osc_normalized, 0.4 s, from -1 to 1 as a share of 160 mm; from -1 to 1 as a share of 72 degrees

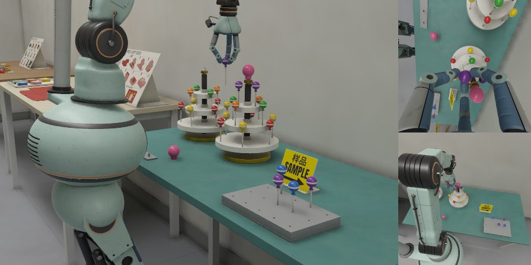R 453 42 345, 1 9 -100, 95 -30 -2, 21, tips 0 -18 146, 18 10 146, -15 8 146. Base. Camera -503 -1315 499, 51 82 -24, 85 -53 0

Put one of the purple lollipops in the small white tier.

[0.402, 0.590, 0.009, 0.009, -0.008, -0.103, 0.91, 0.000, 0.000, 0.000, 0.000, 0.000, 0.000, 0.000, 0.000, 0.000, 0.000, 0.000, 0.000]
